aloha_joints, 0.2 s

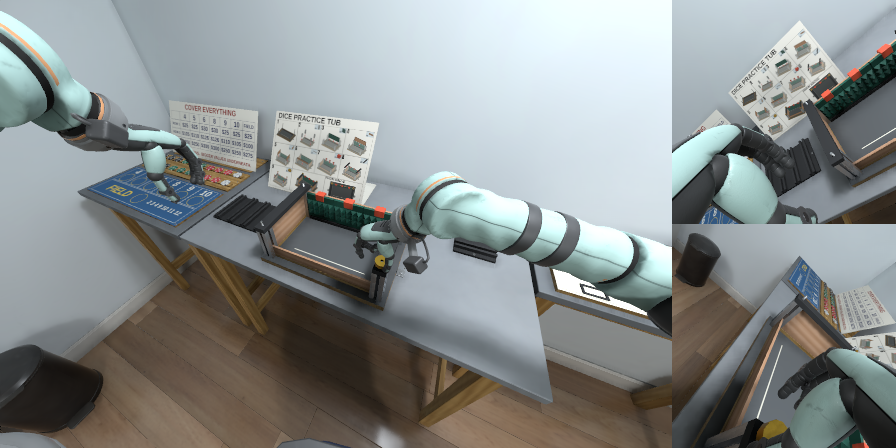R joints 82 44 -58 110 96 -77 41, 468 15 150, 0 0 -100, 45 89 0, 32, tips 13 6 105, 12 64 105, 5 36 62. L joints 53 103 -9 122 125 -100 75, 429 330 323, 0 0 -100, -100 0 0, 40, tips 13 -13 105, 20 -65 106, 6 -66 106. Torso joints 208. Base. Camera 168 17 517, 72 17 -67, 20 -98 -3
[0.933, 1.792, -0.158, 2.126, 2.182, -1.742, 1.311, 0.50, 0.013, -0.013, 0.105, 0.020, -0.065, 0.106, 0.006, -0.066, 0.106, 1.437, 0.763, -1.016, 1.914, 1.669, -1.351, 0.718, 0.39, 0.013, 0.006, 0.105, 0.012, 0.064, 0.105, 0.005, 0.036, 0.062, 0.208, 0.000, 0.000, 0.000]

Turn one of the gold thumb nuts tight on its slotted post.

[0.938, 1.785, -0.164, 2.122, 2.180, -1.747, 1.311, 0.50, 0.013, -0.013, 0.105, 0.020, -0.065, 0.106, 0.006, -0.066, 0.106, 1.447, 0.722, -1.018, 1.858, 1.686, -1.346, 0.660, 0.23, 0.013, 0.020, 0.104, 0.012, 0.064, 0.105, 0.005, 0.036, 0.062, 0.208, 0.000, 0.000, 0.000]
